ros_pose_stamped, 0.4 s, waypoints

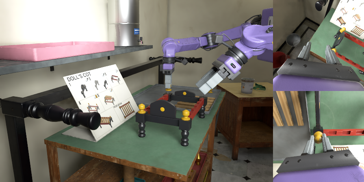R 558 -248 917, 0 0 -100, 33 94 0, 27. L 542 259 1027, 70 -10 -71, -14 -99 0, 50. Base. Camera 793 993 1204, -5 -97 -25, -100 5 -1
right_pose: {position: {x: 0.5583, y: -0.2483, z: 0.9171}, orientation: {x: -0.169, y: -0.986, z: -0.001, w: 0.001}}
right_gripper: {position: 0.0266}
left_pose: {position: {x: 0.5421, y: 0.2591, z: 1.0270}, orientation: {x: 0.922, y: -0.063, z: 0.380, w: 0.027}}
left_gripper: {position: 0.0503}
base: {forward: 0.0000, left: 0.0000, turn_left: 0.000}

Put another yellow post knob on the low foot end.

right_pose: {position: {x: 0.5610, y: -0.2507, z: 0.9051}, orientation: {x: -0.170, y: -0.985, z: -0.001, w: 0.001}}
right_gripper: {position: 0.0166}
left_pose: {position: {x: 0.5421, y: 0.2591, z: 1.0271}, orientation: {x: 0.922, y: -0.064, z: 0.380, w: 0.026}}
